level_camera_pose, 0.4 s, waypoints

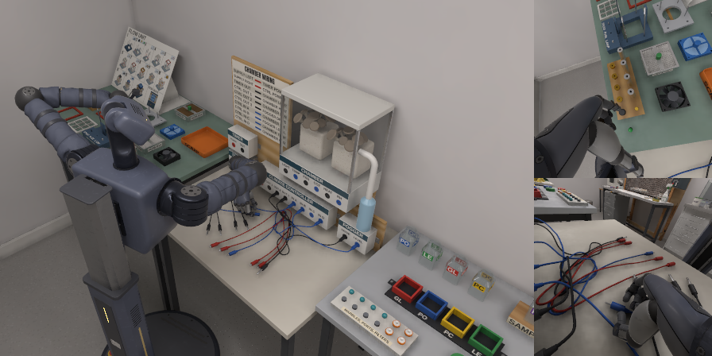R -41 1321 1477, 43 90 -9, -19 0 -98, 9, tips 17 30 107, 18 65 108, 6 43 74, -10 41 66, -22 40 59. L -541 1076 1657, 51 85 -10, 75 -50 -44, 72, tips 15 12 123, 16 -106 124, 6 -44 74, -10 -40 66, -21 -39 60. Base. Camera 2133, 1 61 79, 100 -1 0
R490830619543590491481500402009t500500500i500500500m500500500r500500500l500500500 L365769664551585490575450456072t500500500i500500500m500500500r500500500l500500500 B500500500

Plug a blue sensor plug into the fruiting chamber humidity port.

R490834619543590492481500402009m500500499r500500499 Lr500500499l499500501
